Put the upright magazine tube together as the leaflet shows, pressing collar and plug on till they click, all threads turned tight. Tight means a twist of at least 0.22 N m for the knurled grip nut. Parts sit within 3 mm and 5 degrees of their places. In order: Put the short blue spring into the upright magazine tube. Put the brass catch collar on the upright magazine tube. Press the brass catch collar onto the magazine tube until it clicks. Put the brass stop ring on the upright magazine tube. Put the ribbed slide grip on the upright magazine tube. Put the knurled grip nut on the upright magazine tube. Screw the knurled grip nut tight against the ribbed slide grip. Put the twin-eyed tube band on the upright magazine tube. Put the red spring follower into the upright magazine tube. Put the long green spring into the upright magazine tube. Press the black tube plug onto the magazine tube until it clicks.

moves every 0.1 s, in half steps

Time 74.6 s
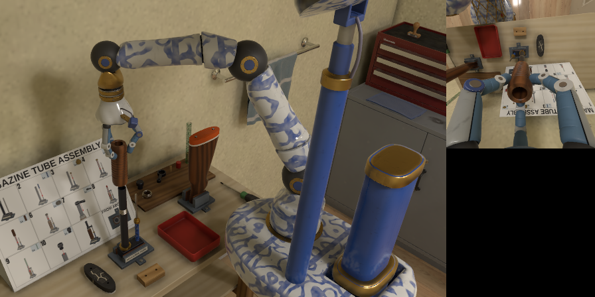C533 R446679518506600498402506481036t500474646i522513646m477513646e523616525

R506508494
R504508496
R503508497501500501500
R503508497
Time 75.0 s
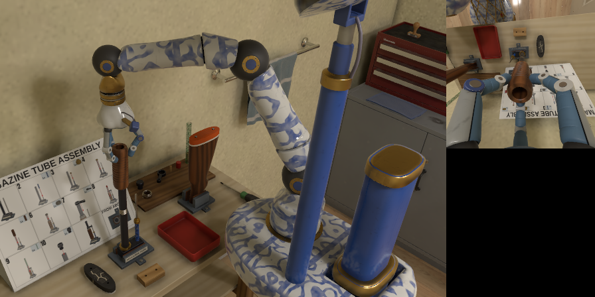C533 R446681517506600498402505481036t500474646i522513646m477513646e524615524

R501508499
R500506500
R499506501
R500504503
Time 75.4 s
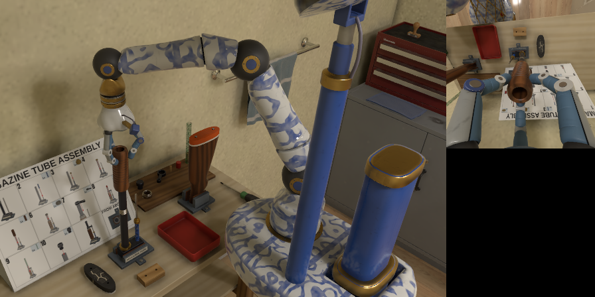C533 R446683517506600498402505481036t500474646i522513646m477513646e524615524

R501506501
R500508500
R500508500
R500506500
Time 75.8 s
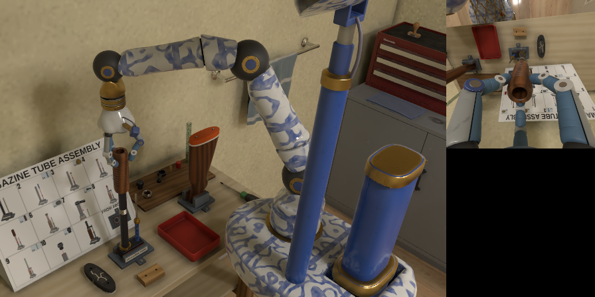C533 R446685517506600498402505481036t500474646i522513646m477513646e523615524

hold
R500500500
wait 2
R501520499t500507498i490494496m511496496
R503542500t500506497i491495496m509496496
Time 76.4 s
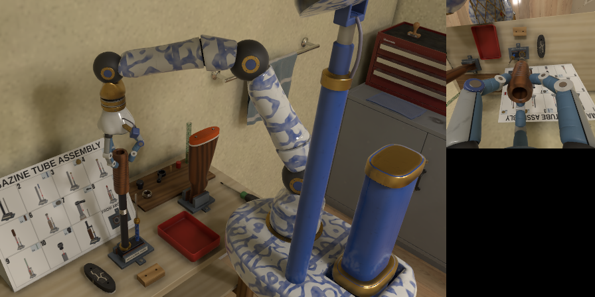C533 R446686517506600498402505481036t500474646i522513646m477513646e523615524

R503552500t500505498i492495497m509497497
R501554499i493495497m508497497
R501552499507500499500i493496497
R500548497516500496500t500505499m507497498
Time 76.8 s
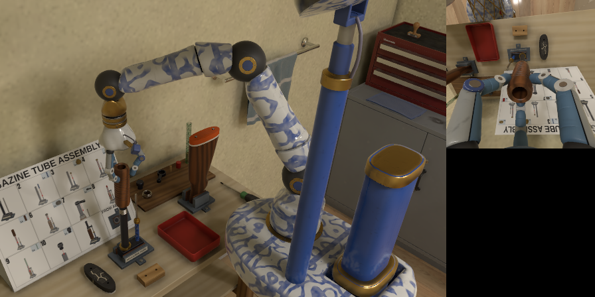C533 R447696517506600499402506482036t500473646i522512646m477513646e521617525

R500550494525498494500t500504499
R500554494530498493500
R500554494533500493500i494496498
R499556496533500493500m507496497
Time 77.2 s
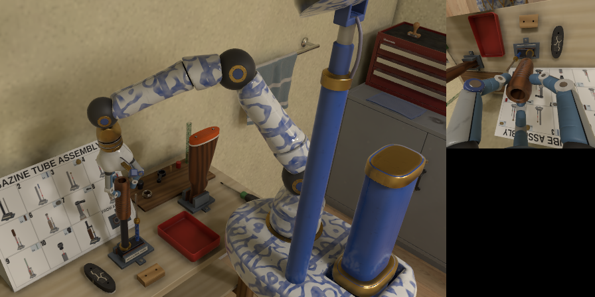C533 R447709517511597519403514483036t500473646i521513645m477514646e515620519

R500556494533498493500
R500556494531498492500i495497499e455538469
R500556494531498492500i496498499m506496497
R500558494533500493500t500504499i497499500m505496498
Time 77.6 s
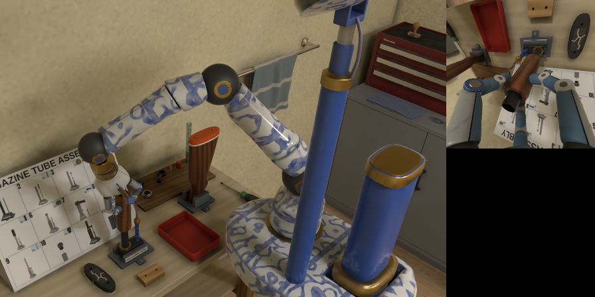C533 R446721516516590541404523486037t500473646i522513645m476514646e506628513

R500554494530500493500t500504498i495498499m506495497
R499550496525500494500t500505498i494497499m508495497
R501542499i494496498
R500534500m510496496
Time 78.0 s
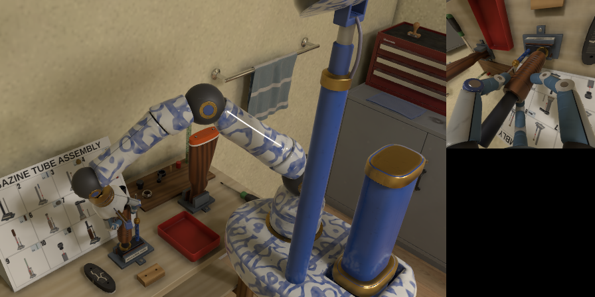C533 R446731516519581555405529491040t500472646i523514646m474514647e498637506

R501526501
R501520501501500499500t500504499i495497499m507497498
R501512501t500501500i498499500m502499500
Rt500499500i500501500m499500500
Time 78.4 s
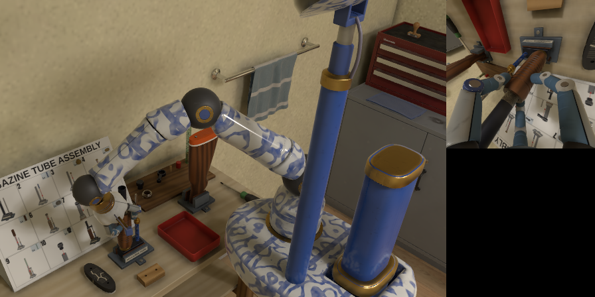C533 R446735516519581555405529491041t500472647i524514646m474514647e497639505

Rt500499500i501501500m499500500
Rt500498500i502501500m498501500
Rt500497500i502501500m498501500
Rt500494500i505503500m495503499
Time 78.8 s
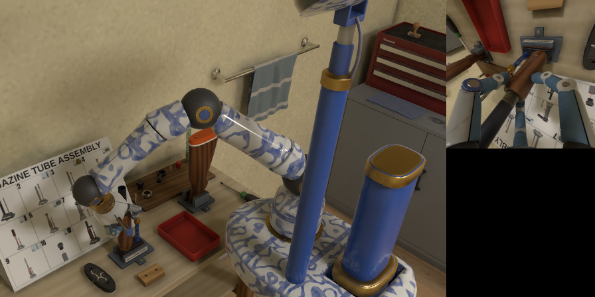C533 R446735516519581555405529491045t500469647i525515646m472515647e497639505

Rt500494499i506503500
Rt500496500i505502501
Rt500498500
hold
Ri501500500m500501500
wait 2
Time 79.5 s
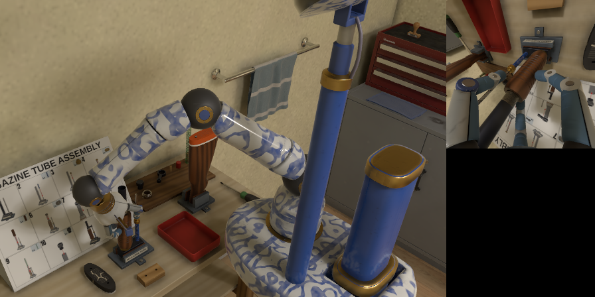C533 R446735516519581555405529491057t500463646i532518647m468518646e497639505

R496480487
R492462474t500503500i497499500m502499500
R489446463499500501500t500505500i496498500m504498500
R489436463494500503500i496498500
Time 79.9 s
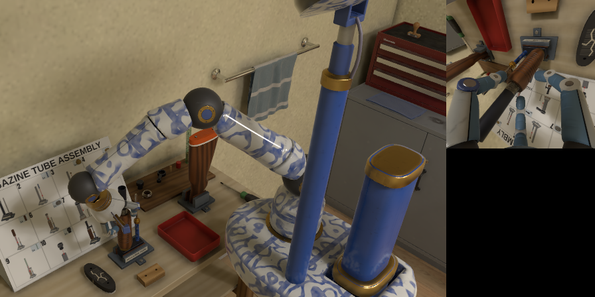C533 R445729511519581555405529491053t500466646i530517647m470518646e498637503

R490418473489498503500t500504500i497498500m504498500
R496402490484500504500t500507498i490494497m509494497
R503398517483500506500t500501500i499499500m501499500
R512406544482500507500m500500501
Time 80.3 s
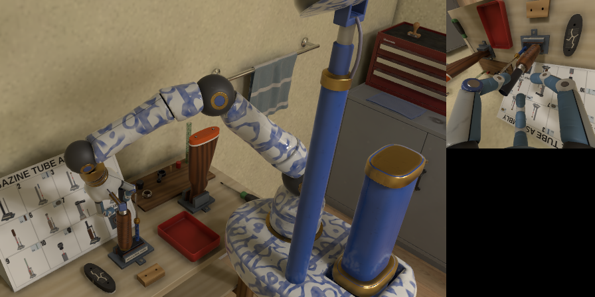C533 R444710509516587547404524487038t500472645i523513645m476514645e505628507

R518426572480492503500
R519448591479484498500
R519476602480480497500
R521500606480476497500
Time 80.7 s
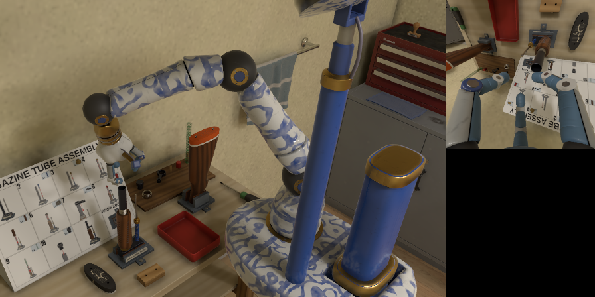C533 R447699526511593534406521475044t500470646i526515646m474515647e517618518

R519522605479474498500
R516538602479474498500
R514550596480474500500
R512560592480474500500
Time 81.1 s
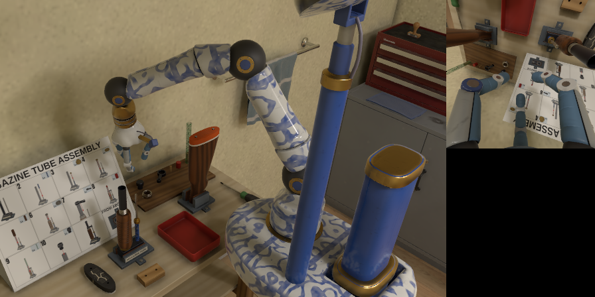C533 R451706547507597521413516454045t500470646i527515646m474515647e522617529

R511568588480474503500
R508572582482472504500
R508576576482472504500
R507580575482472504500
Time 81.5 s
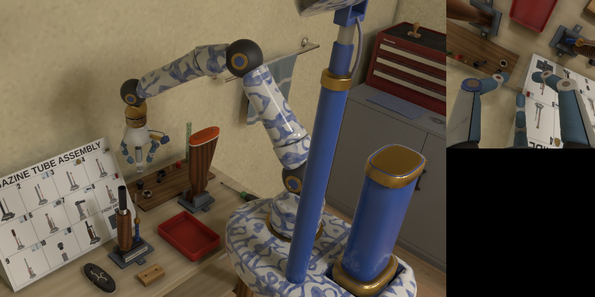C533 R452721564503600508423507436045t500470646i527515646m474515647e522622543

R505586571486472506500e492550578
R505588565490472504500e490556572
R502590559496474501500e486558559
R501592555500474500500
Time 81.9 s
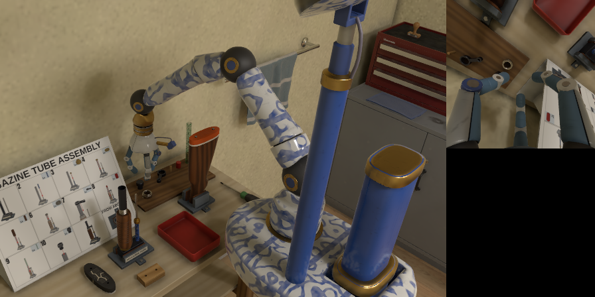C533 R453740578500600499437500422045t500470646i527515646m474515647e519634558

R503592548501482501500
R501584538501490501500
R500568525
R500550514
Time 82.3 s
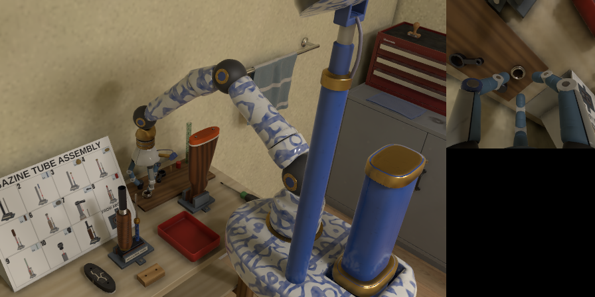C533 R453757586500600499445500417045t500470646i527515646m474515647e515646566

R500526506
R501508501
hold
hold
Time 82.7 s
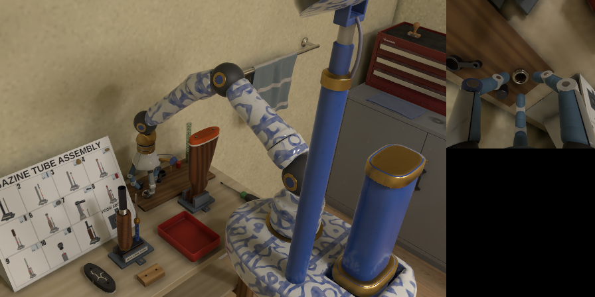C533 R453761587500600500445500417045t500470646i527515646m474515647e514648566

hold
R500504500
R500508500
R501512501
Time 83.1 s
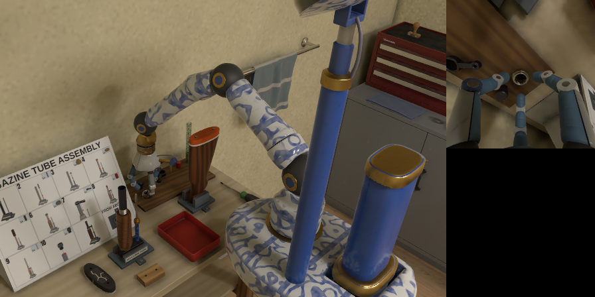C533 R453762587500600500445500417045t500470646i527515646m474515647e514649566

R503512500
R503510500
R500510500
R500510500
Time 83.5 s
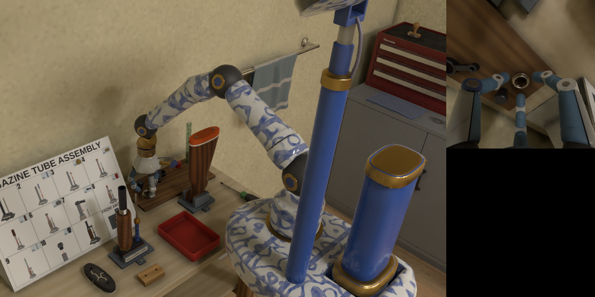C533 R454765587500600500445500417045t500470646i527515646m474515647e513650567

R500512500
R500512500
R500512500
R500508500
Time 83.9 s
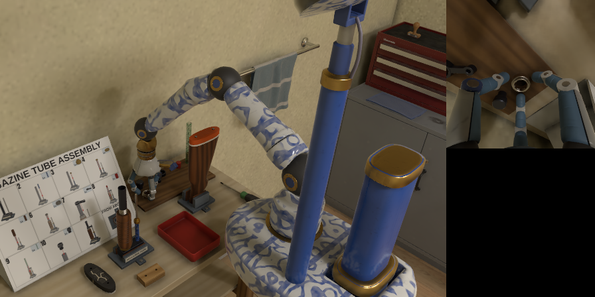C533 R454767587500600500445500417045t500470646i527515646m474515647e512652567

R500506500
R500504500
R500504500
R500504500
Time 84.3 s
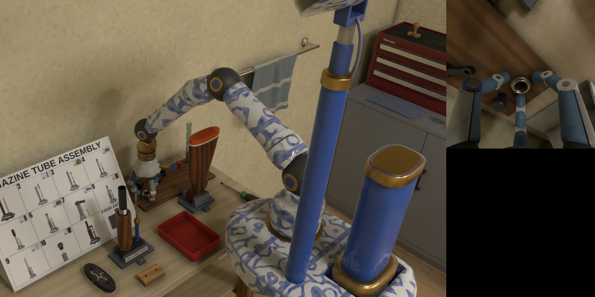C533 R454768587500600500445500417044t500470646i527515646m474515647e512652567

R500504500
R500500500
Rm499500500
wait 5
Rt500502500i498499500m502499500
Rt500508500i493496500m507496500
Rt500504500i497499500m503499500
Rt500504499i494497498m506497498
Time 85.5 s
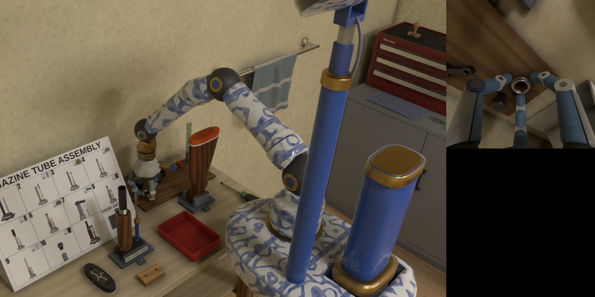C533 R453768587500600500445500417037t500474646i523513647m477513647e512653567

Rt500508497i489494496m511494496
Rt500511496i486492494m514492494
hold
hold
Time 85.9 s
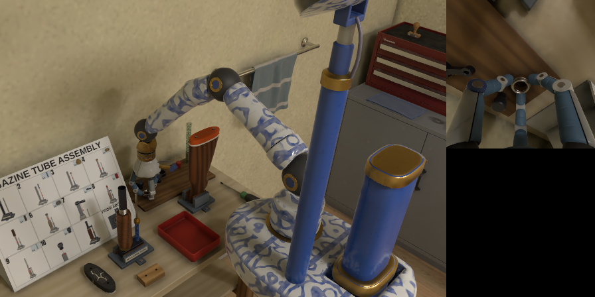C533 R454768587500600500445500417028t500478645i520511645m481511645e512653567

Rm511493495
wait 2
R501478499501502501500
R501454493501504501500
R503430480500510500500
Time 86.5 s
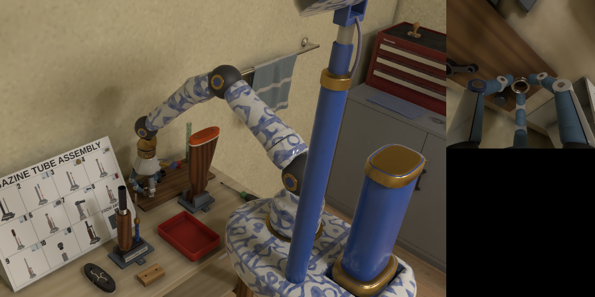C533 R454764586499600501444500417028t500478645i520511645m481511645e513649566

R502418467499514499500
R502410456499516499500
R500408449500518500500
R500410443500520500500
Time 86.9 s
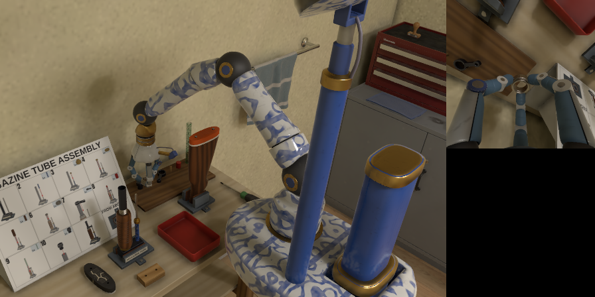C533 R454746578499600501434500424028t500478645i520511645m481511645e518636559

R500412441497518500500
R499412439497518500500
R499414439499518499500
R498416435499518499500
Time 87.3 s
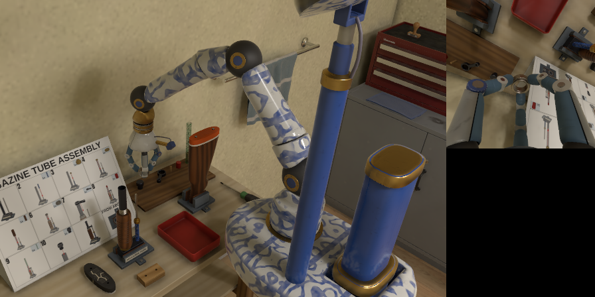C533 R454727565499600501425500434028t500478645i520511645m481511645e523624548

R495418432499520499500
R492420429499520499500
R492424426499518499500
R491428422500518500500
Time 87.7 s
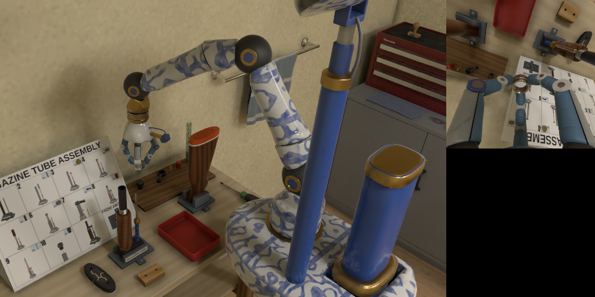C533 R453711551500600501416500445028t500478645i520511645m481511645e527617538

R488434419499518501500
R484442415497518500500
R482452411499518499500
R478470412499516499500
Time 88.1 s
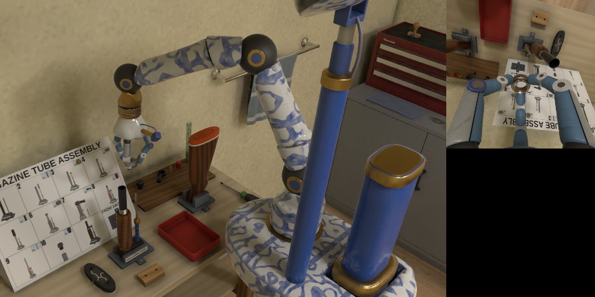C533 R450698533499600500410500457028t500478645i520511645m481511645e528614530

R475490418500514500500
R478510440
R485522462
R492516483
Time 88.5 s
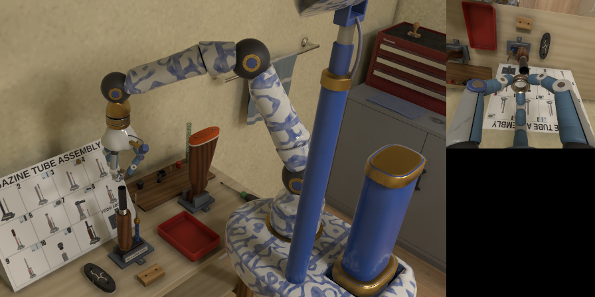C533 R445699519500600501407500463028t500478645i520511645m481511645e524615526

R499506496
R500500500499502501500i488495495
hold
hold
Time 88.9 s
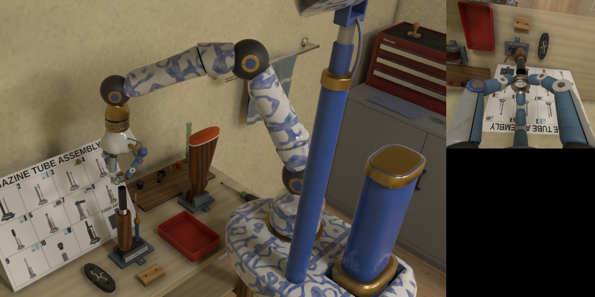C533 R445700519499600500407499464028t500478645i519511645m481511645e524615526

R501500501
R503502500
R504504496
R506506494
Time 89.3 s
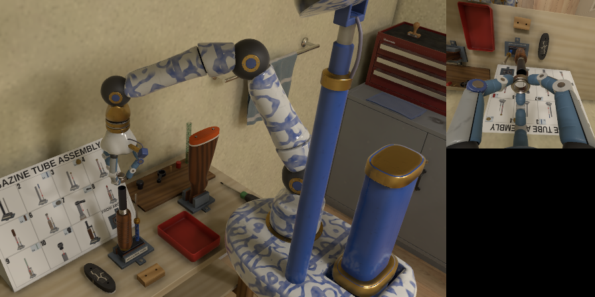C533 R446700518499600500407499464028t500478645i519511645m481511645e524615526

R506508494
R504508496
R503508497
R503508497
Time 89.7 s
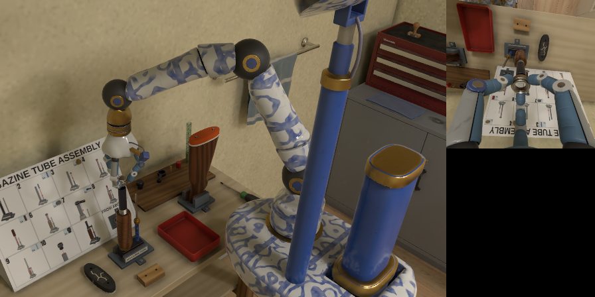C533 R446702518499600500407499464028t500478645i519511645m481511645e524615526

R503508497
R503508497
R503508500
R501508501
